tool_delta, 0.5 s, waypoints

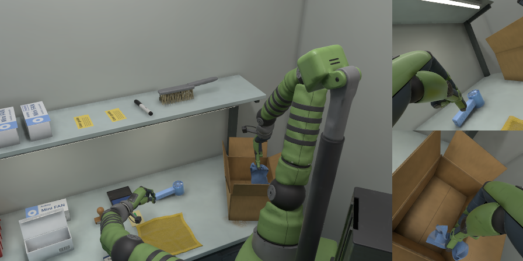R 277 1023 1361, 3 93 -36, 2 36 93, 0, tips 16 25 147, 15 42 144, 6 35 71. L -173 1162 1281, 43 71 56, -22 69 -69, 0, tips 16 -41 145, 14 -54 147, 7 -33 80. Camera 1283, 1 53 85, 100 -1 0

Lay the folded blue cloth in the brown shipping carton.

R502524591497502499500t499506500i501494497m501500500 L500500500t497505499i500502499m500499501
